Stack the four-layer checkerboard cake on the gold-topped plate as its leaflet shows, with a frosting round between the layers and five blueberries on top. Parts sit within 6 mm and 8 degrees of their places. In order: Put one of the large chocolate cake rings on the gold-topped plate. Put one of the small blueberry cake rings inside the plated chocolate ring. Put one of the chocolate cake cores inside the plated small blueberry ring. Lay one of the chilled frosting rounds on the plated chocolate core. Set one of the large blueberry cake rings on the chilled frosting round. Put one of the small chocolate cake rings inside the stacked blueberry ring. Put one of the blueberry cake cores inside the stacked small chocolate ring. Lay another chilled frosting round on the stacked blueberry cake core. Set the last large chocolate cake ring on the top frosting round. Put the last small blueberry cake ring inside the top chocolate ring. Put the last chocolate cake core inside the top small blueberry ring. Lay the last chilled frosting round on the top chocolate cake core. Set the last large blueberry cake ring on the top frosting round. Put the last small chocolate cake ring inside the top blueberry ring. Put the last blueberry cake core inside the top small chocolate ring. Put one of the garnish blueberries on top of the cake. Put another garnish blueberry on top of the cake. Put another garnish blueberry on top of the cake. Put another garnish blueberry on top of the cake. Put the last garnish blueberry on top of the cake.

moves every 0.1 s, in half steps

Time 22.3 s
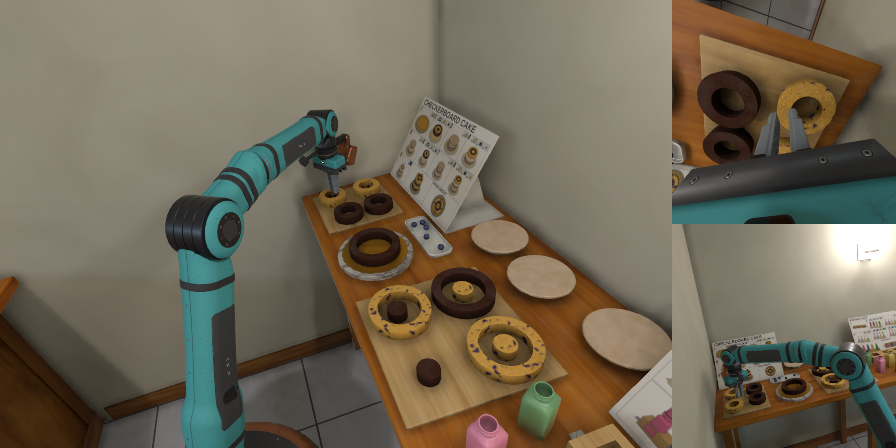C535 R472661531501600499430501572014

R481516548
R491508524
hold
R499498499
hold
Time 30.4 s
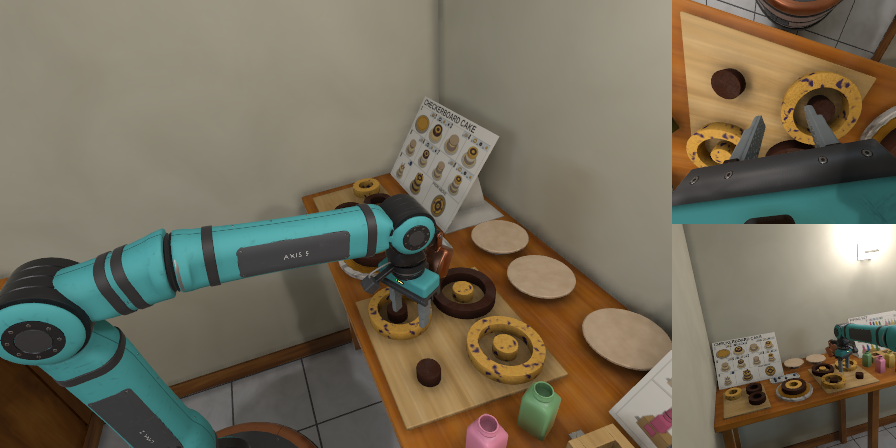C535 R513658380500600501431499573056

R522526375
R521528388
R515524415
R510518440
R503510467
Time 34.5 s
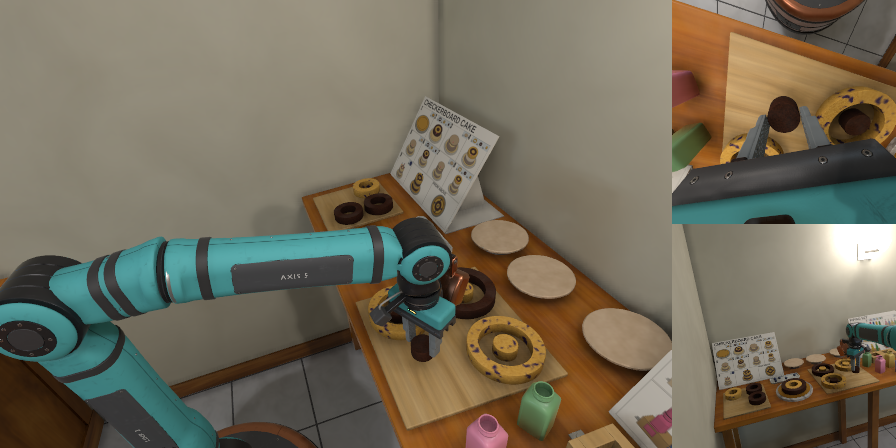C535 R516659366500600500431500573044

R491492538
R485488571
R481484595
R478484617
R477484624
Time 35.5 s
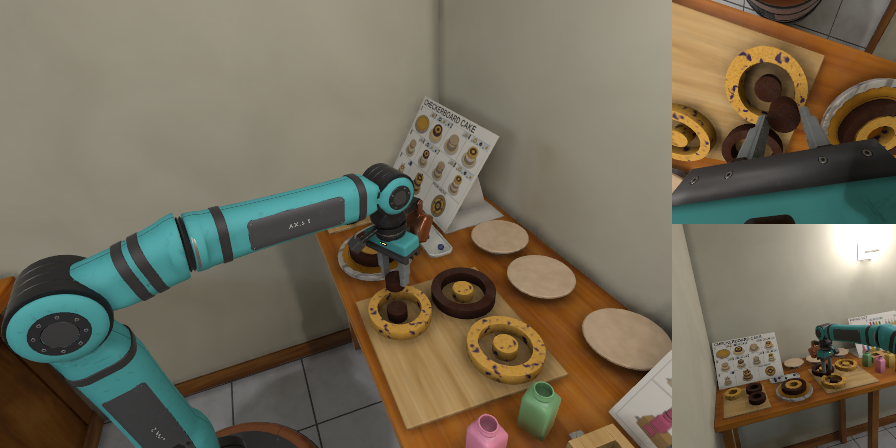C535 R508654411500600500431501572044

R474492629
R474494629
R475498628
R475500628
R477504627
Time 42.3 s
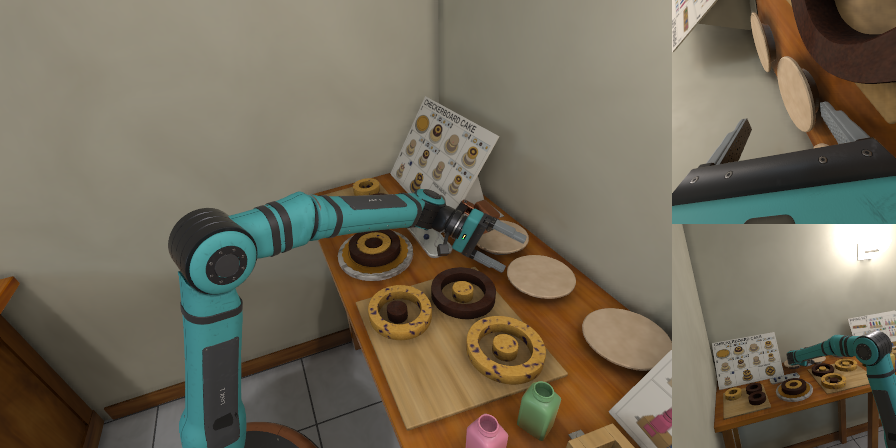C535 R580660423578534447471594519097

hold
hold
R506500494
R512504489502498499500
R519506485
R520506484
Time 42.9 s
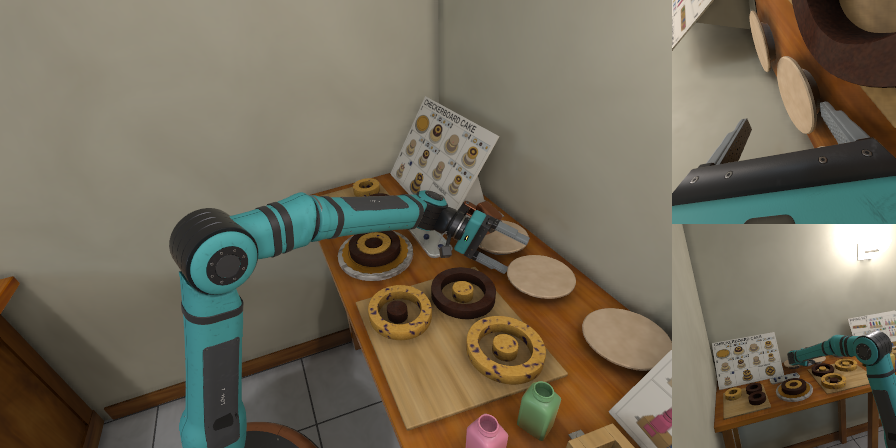C535 R581661422578534448472594519097

R519506485500500500500
R515504487
R507502493
hold
hold
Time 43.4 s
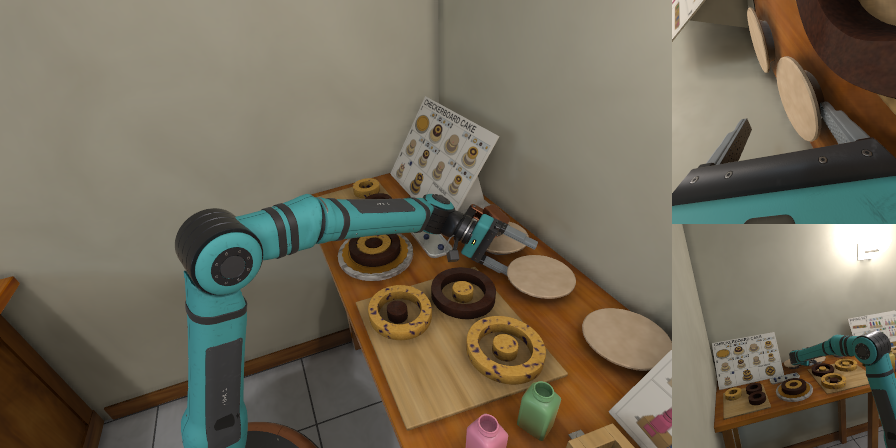C535 R585662419578534448471594519097

R498496501500500500460
R498496501500500500460
R499498498500500500460
R499498498500500500460
R497496499500500500460
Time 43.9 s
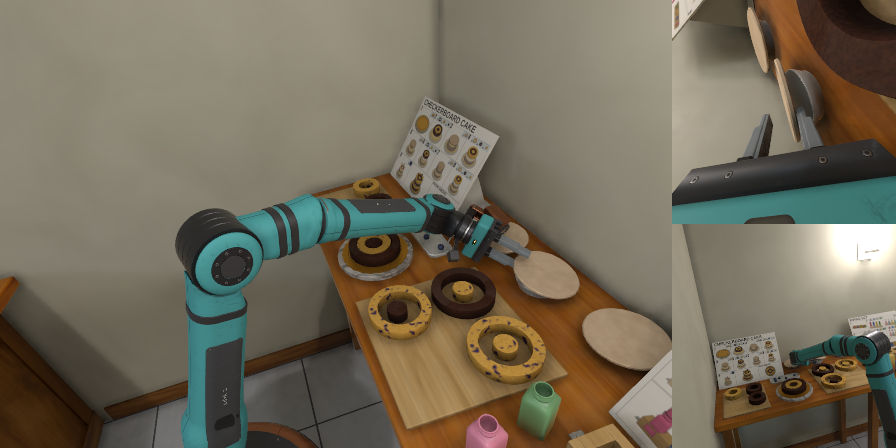C535 R585662419578535448471594519023

R497496499500500500480
hold
hold
hold
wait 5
R498496501500500500494
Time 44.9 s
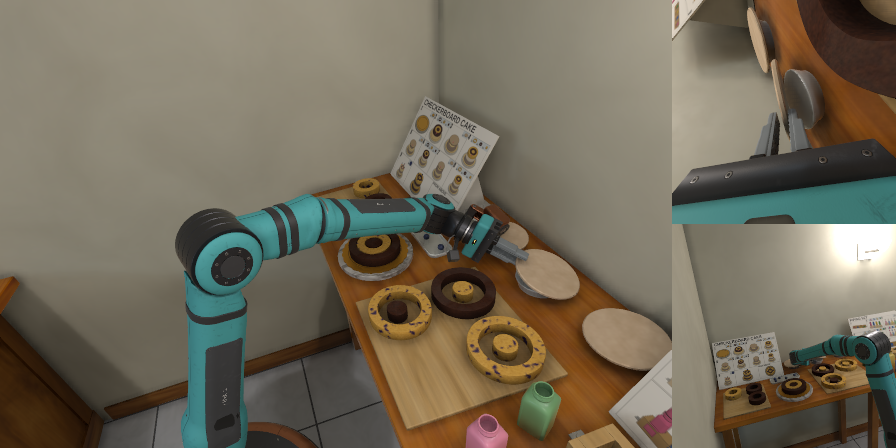C535 R585662419578535448471594519011

hold
hold
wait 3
R499488498497500495500
R504476495491500487500
R504460495489500483500
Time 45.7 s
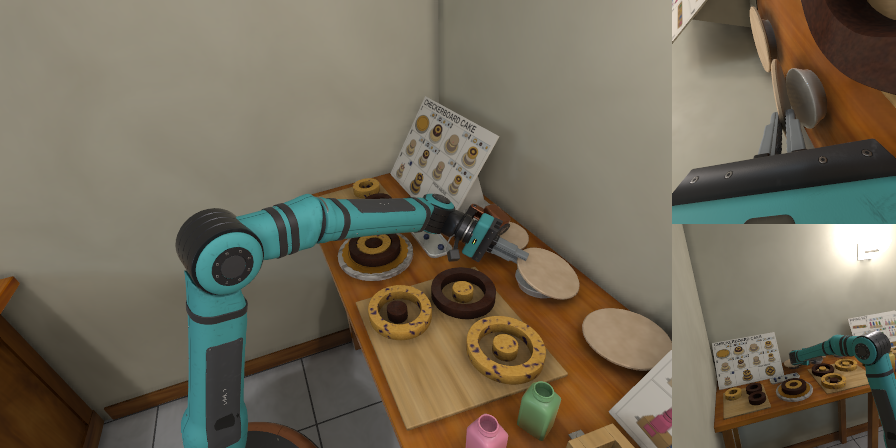C535 R585661419579532447473595518008

R502446496492500484500
R482444505495500489500
R451454520496498493500
R417468535497498495500
R392476548497496495500
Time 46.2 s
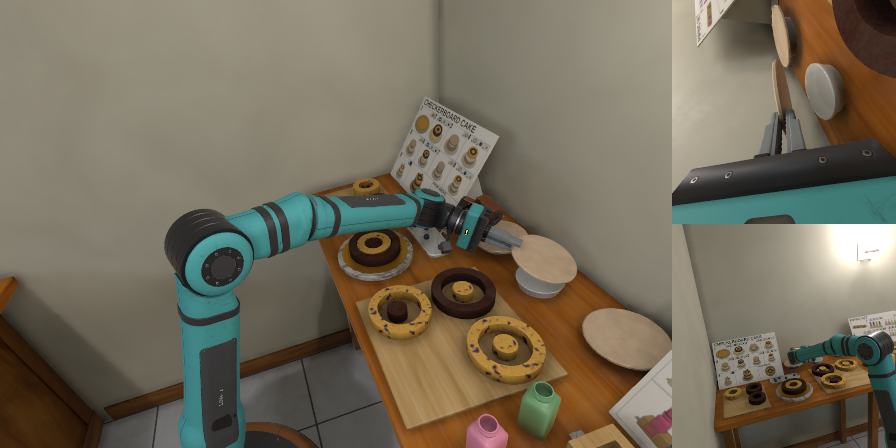C535 R579652422581523447480597513008

R378478554497496495500
R372480557497496495500
R371482558497496495500
R371484559497496495500
R371486558497496495500
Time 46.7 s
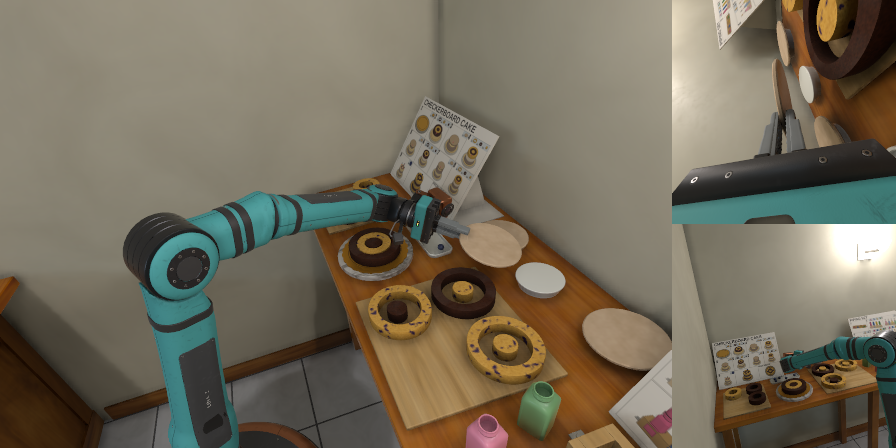C535 R553648434584519449484598510008

R372486559497498495500
R371488558497498495500
R372488559497496495500
R371490557497496495500
R371492557497496495500
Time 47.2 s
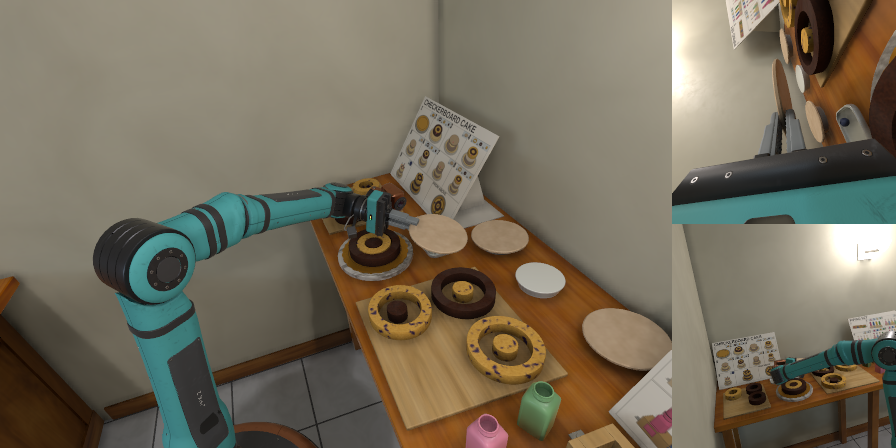C535 R525646447586515451487599507008

R371496557497498495500
R372500558497498495500
R375504556497496495500
R383508554497496495500
R402510543
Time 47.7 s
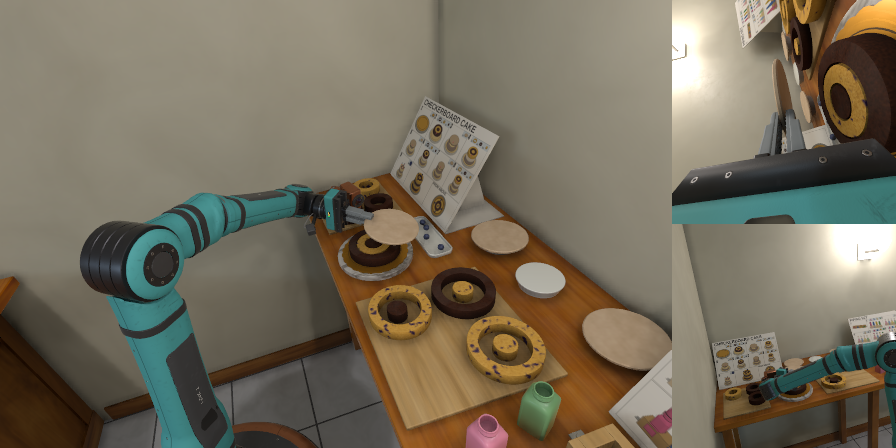C535 R498646459588511454491599505008

R429512529
R456510516
hold
hold
hold
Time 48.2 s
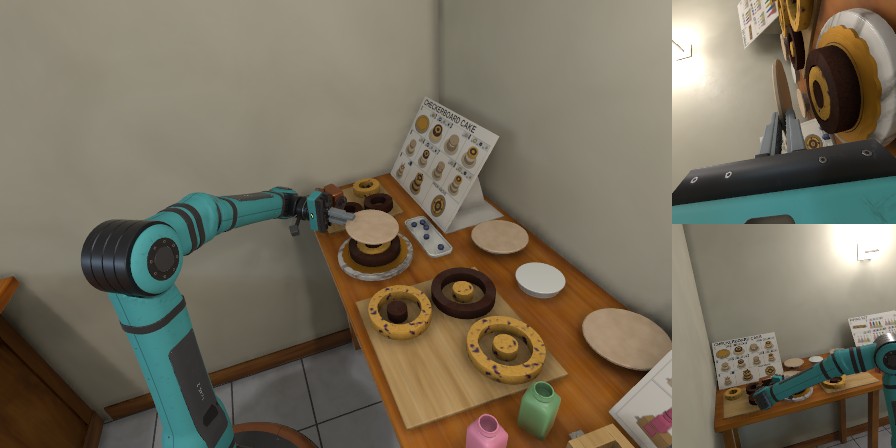C535 R488648464588510454491600504008

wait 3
R503498496
hold
hold
R501496497
hold
hold
R499512498506500508500
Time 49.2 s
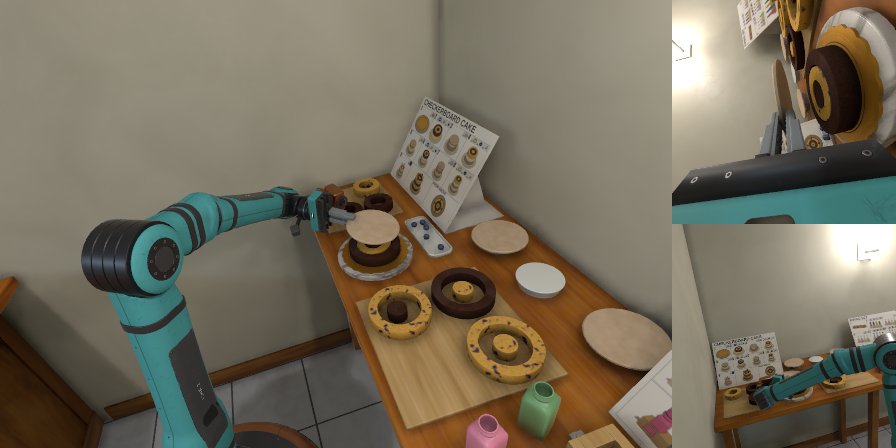C535 R489648464588510454491599504008

R499526498512500519500
R499532498512500518500
R501528497508500514514
R501518497
hold
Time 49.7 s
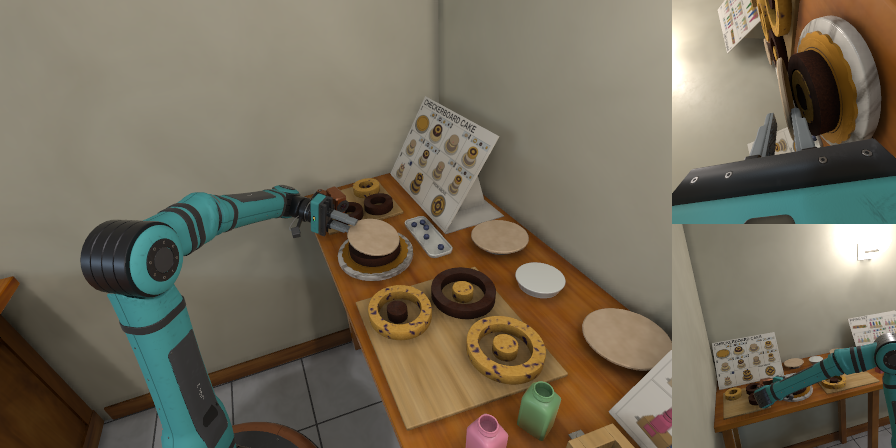C535 R489654464586522455481598510022

hold
R499498498501500502500
R499504498507500512500
R499510498514500525500
R500512496518500533500
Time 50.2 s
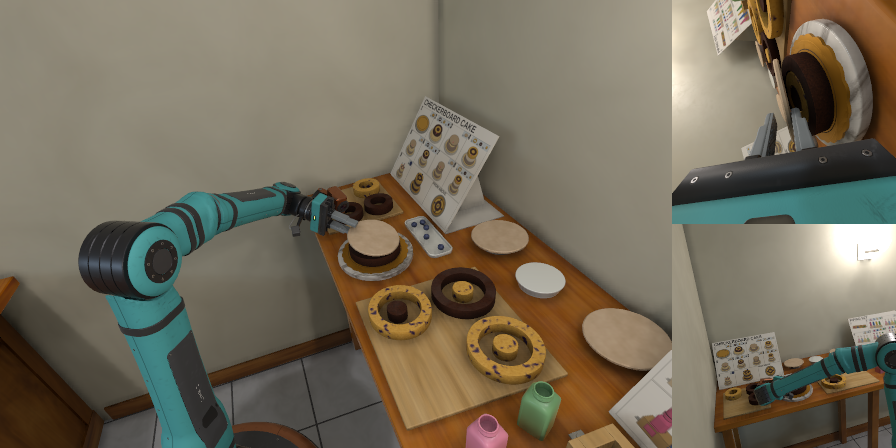C535 R488656464584531456473595515022

R501514497519500535500
R499514498520500537500
R497514499519498535500
R488508504513498525500
R479504507
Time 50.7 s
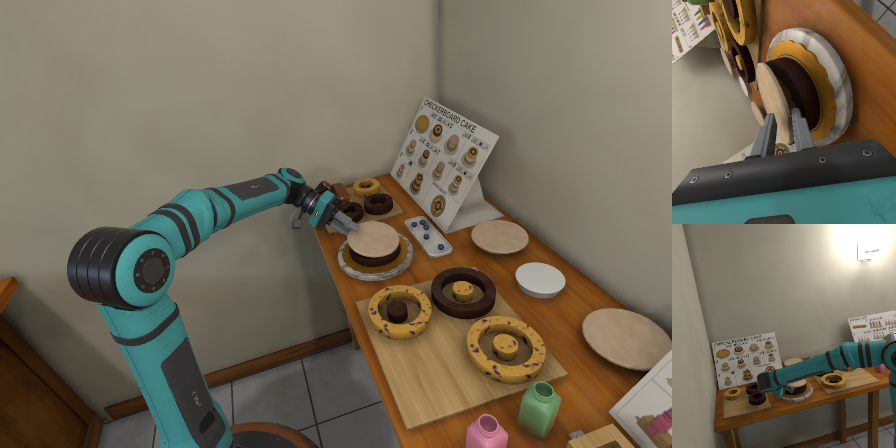C535 R488659464574555462451584525022

R471500513
R469498514
R474498511
R483498507
hold
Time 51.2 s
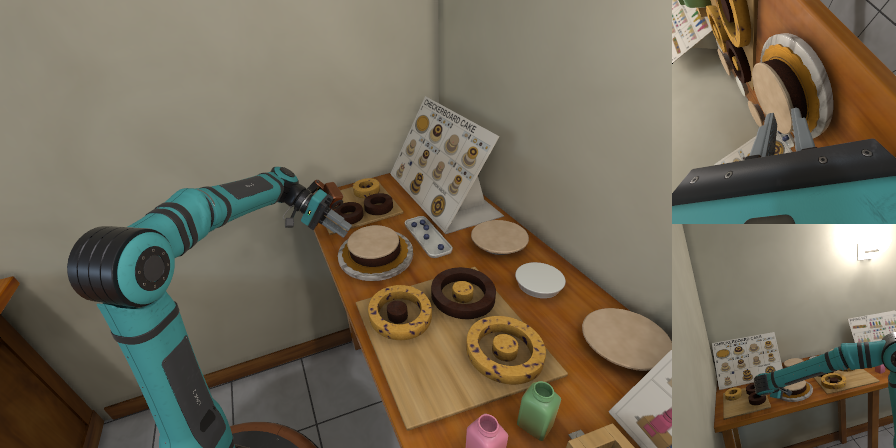C535 R482659467574555462451583526022

hold
hold
R493488499501500502500
R488476499502500504500
R491462491505500509500
R501456477508500516500
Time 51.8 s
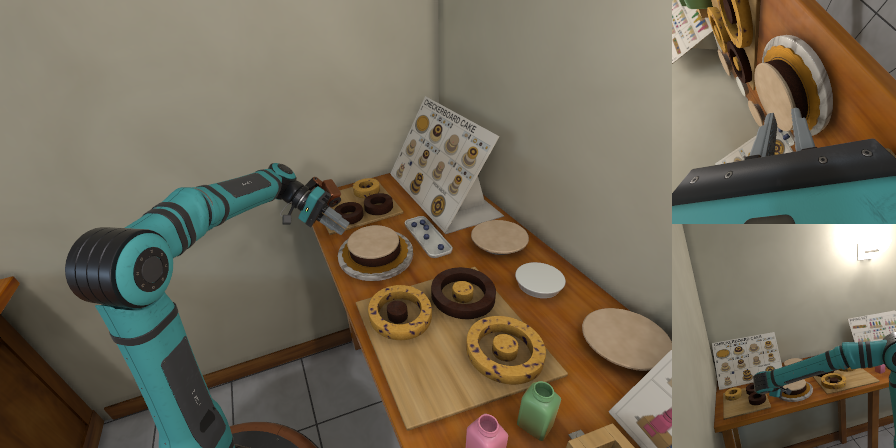C535 R481656467573557462449582526022

R517458450513500525500
R531464425517500532540
R541476405518502535540
R546488393522500538539
R546500390522500538500
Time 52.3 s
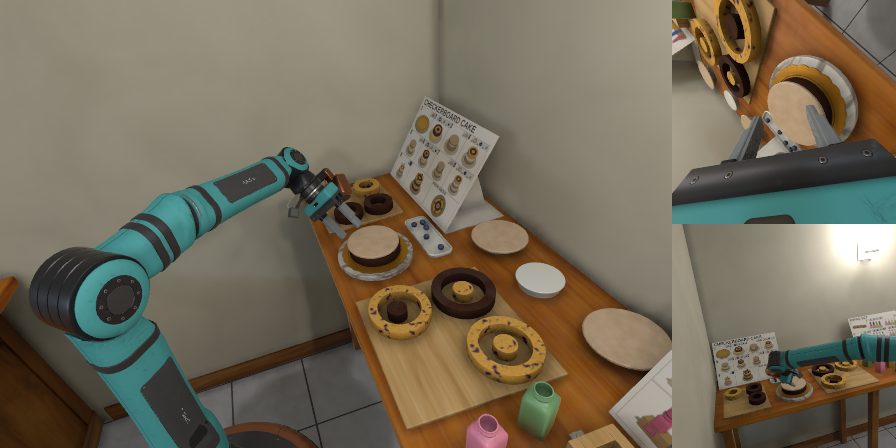C535 R487650452557576470433565535067

R545506388523500540500
R543514389521500541500
R543518389521500541500
R543520389521500539500
R544522391520500539500
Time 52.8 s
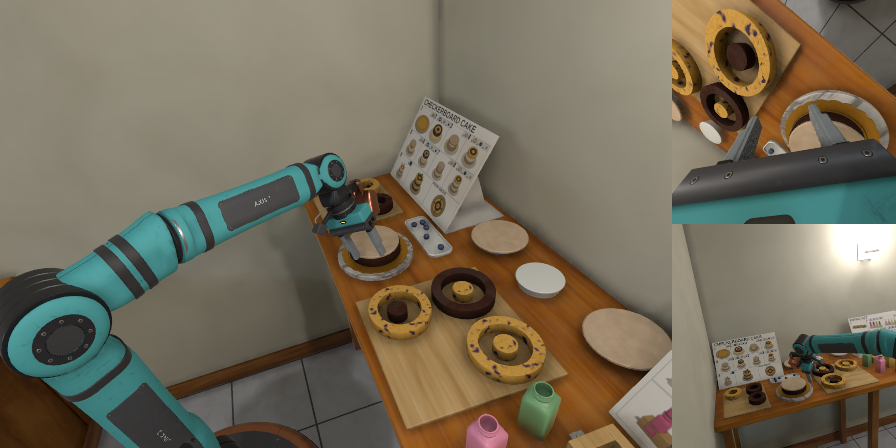C535 R497654428531594484417535543067

R543526392520500539500
R542530395520500539500
R538532401519500535500
R534532410516500530500
R526528430508500520500
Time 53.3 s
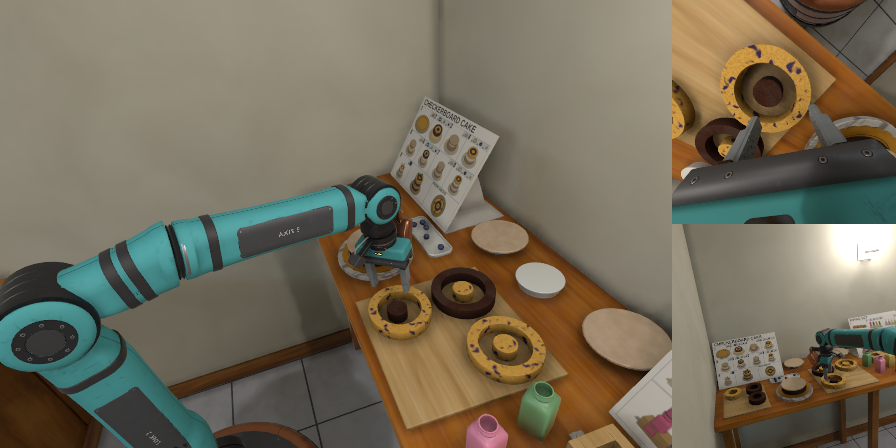C535 R506660406504600499411504546067

R519520450
R508510473
R503504489500500500500
hold
hold
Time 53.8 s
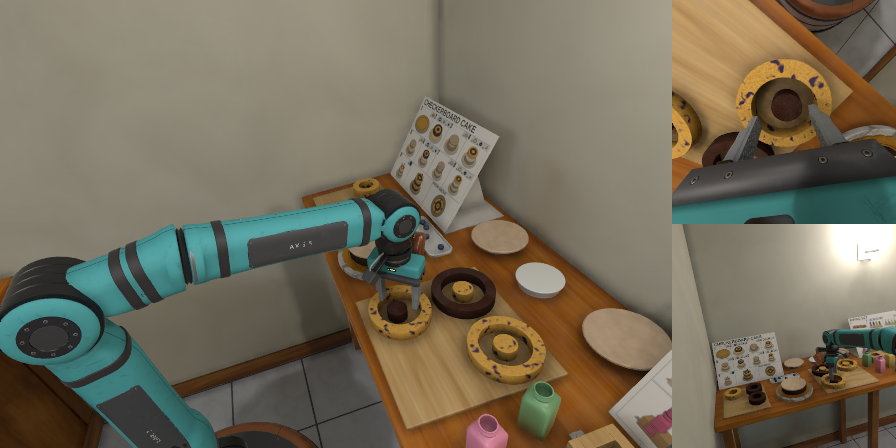C535 R509664400499600501411499546067

hold
hold
hold
R497496499
R496496500
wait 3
R498512501
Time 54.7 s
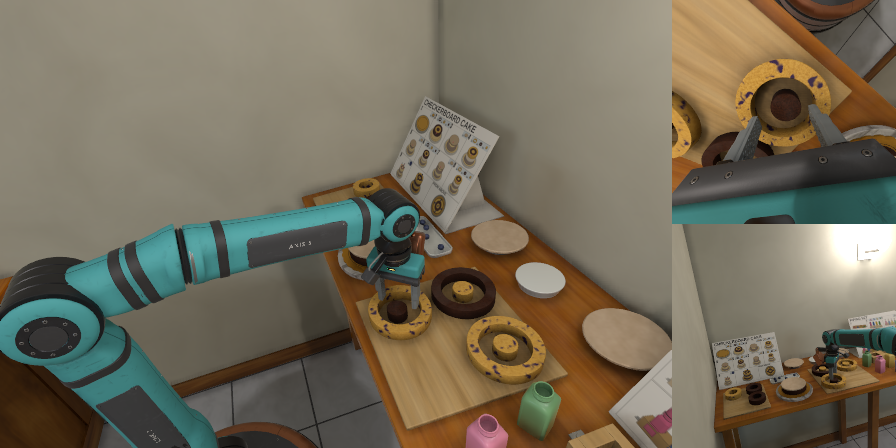C535 R509663400499600500411499546067

R498526501499500498500
R498538501
R497540499
R499534498
R499526498
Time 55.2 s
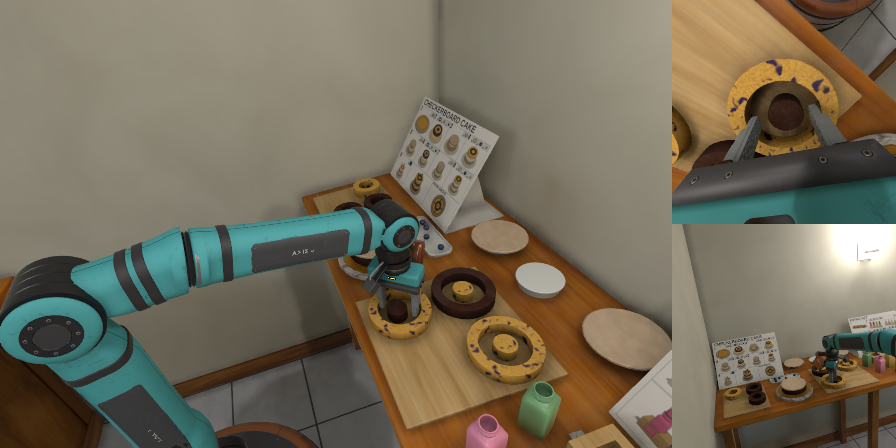C535 R509671400500600500411500546067

hold
R497506499500500500512
hold
hold
hold
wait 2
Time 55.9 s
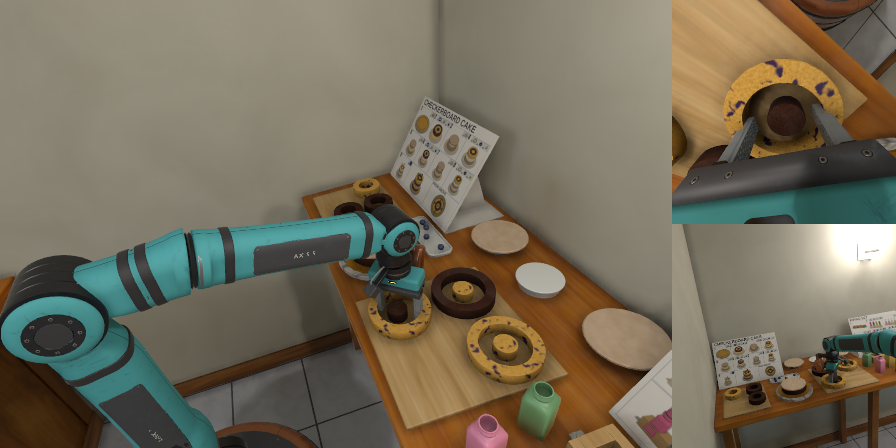C535 R509673400500600500411500546076

R497480499
R496460502
R496440513
R493432531
R489434562
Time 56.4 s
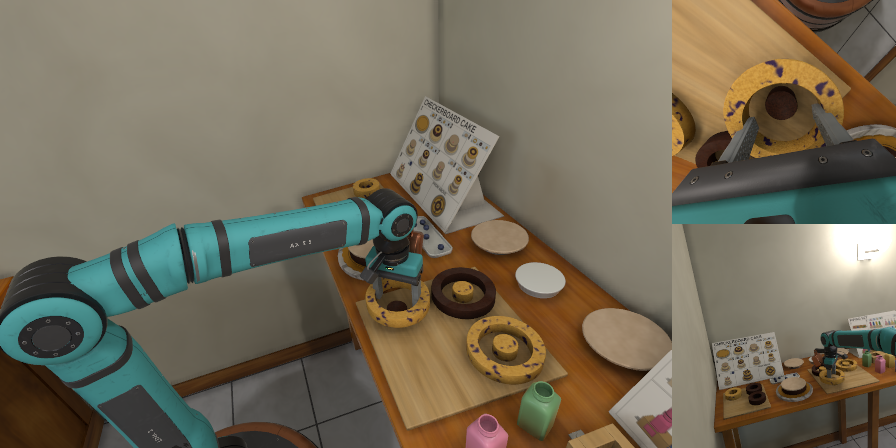C535 R508663403500600500411500546076

R484440590
R480450612
R477458620
R477468625
R478478626
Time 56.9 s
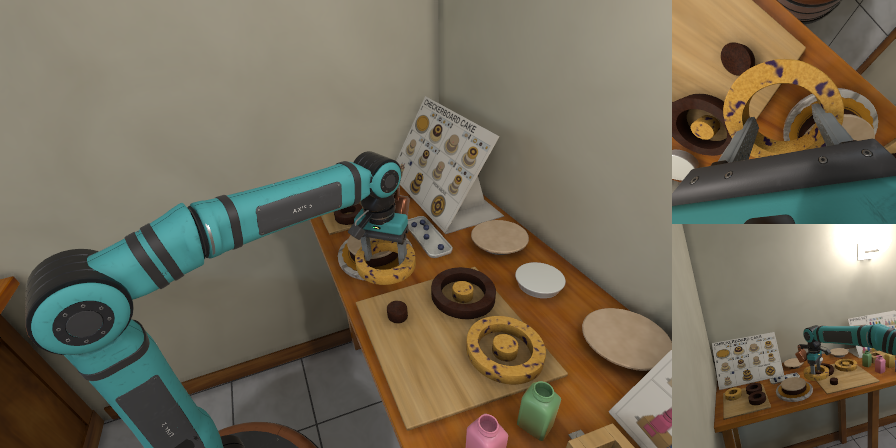C535 R504654427500600499411500546076

R479490628
R478498627
R478506618
R480514605
R485518580
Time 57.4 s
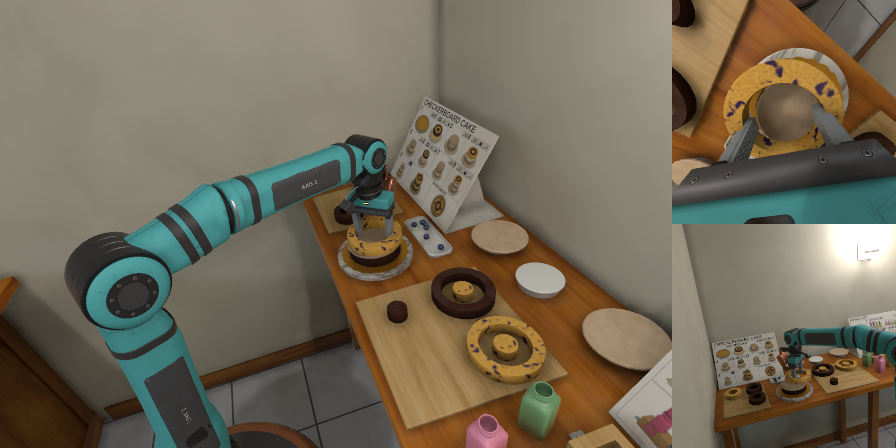C535 R500655453500600499411500546076

R490518555
R494510528
hold
R498500501
hold
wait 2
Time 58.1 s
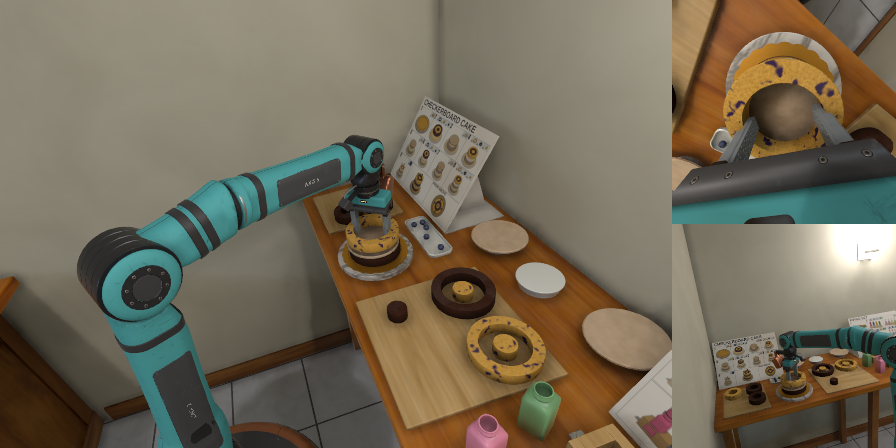C535 R499657458500600500411500546076

hold
R499496498
R501496497
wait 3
R497504499
R497510499
R497516499
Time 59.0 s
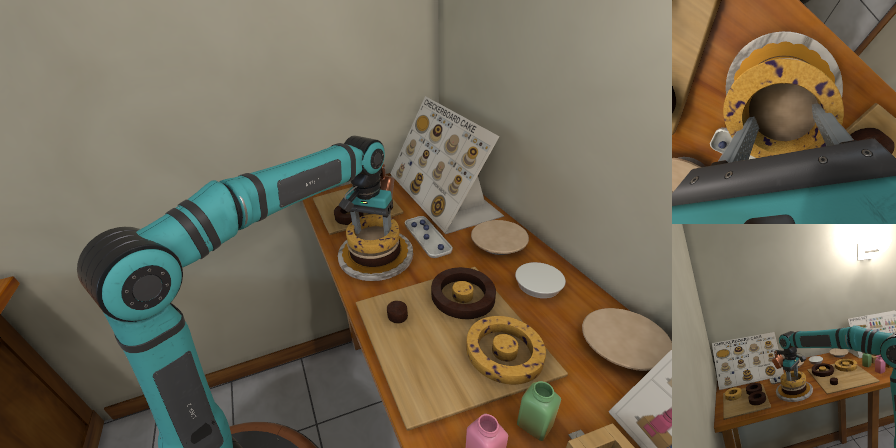C535 R499658458500600500411500546076

R499514498
R499508498
hold
R497500499
R497498499500500500491
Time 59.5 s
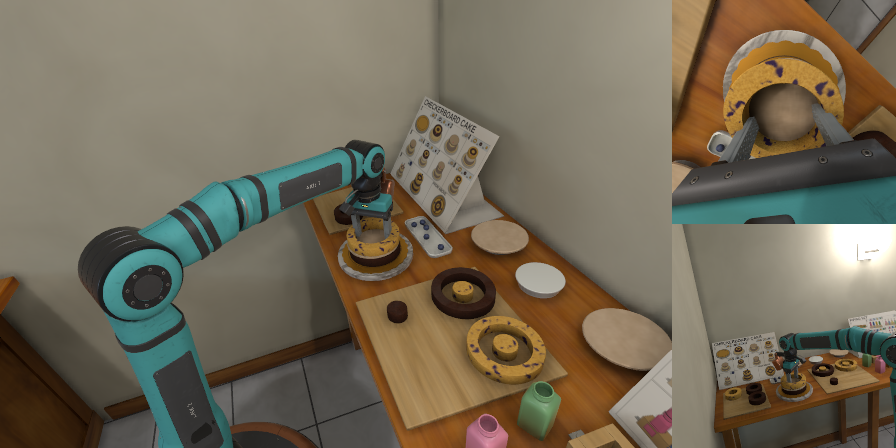C535 R499661458500600500411500546076

hold
R499498498
hold
hold
hold
R499476498
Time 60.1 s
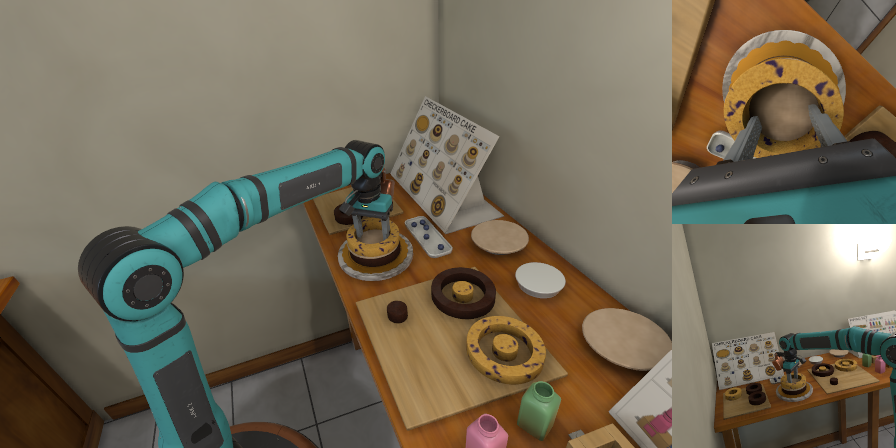C535 R499661458500600500411500546067

R496456502
R491442521
R482446548
R471464583
R463478610502500499460
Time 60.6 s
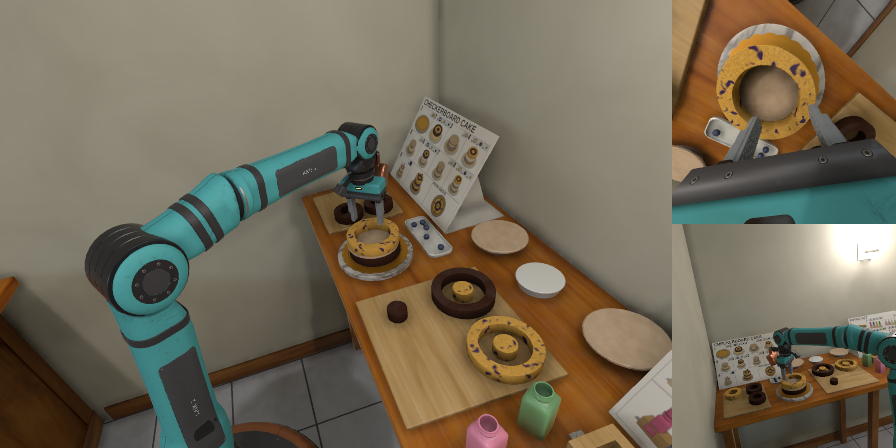C535 R496651467500600500411500546067

R456496624502500499460
R455508630502500499460
R455524630501500502472
R456534627
R459544616
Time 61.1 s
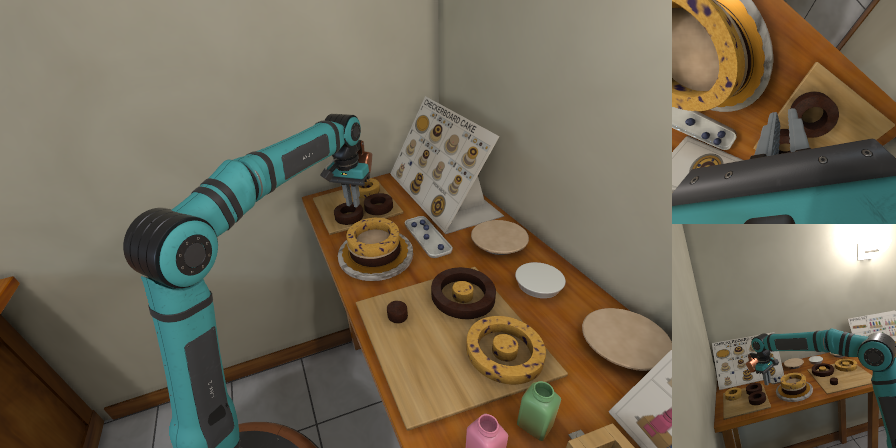C535 R487655495500600500411500546013

R463548603
R474544575
R483534549
R491518525
R496508509502500499500
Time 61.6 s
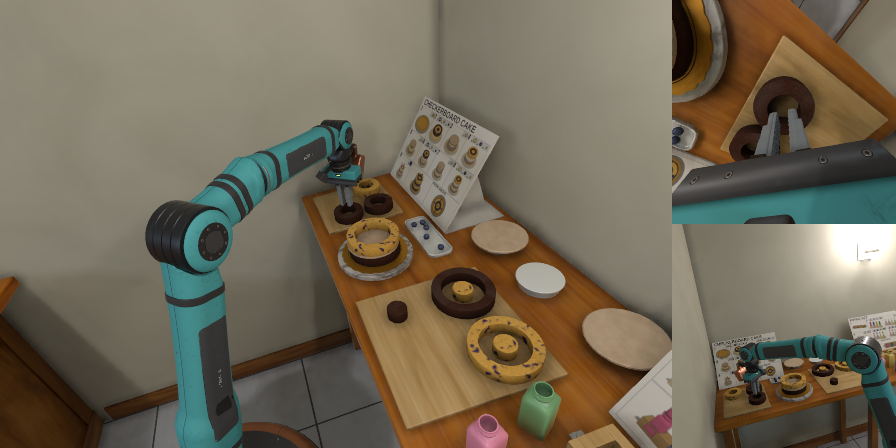C535 R482663509500600500411500546013

hold
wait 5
R501496497
hold
hold
R502512495
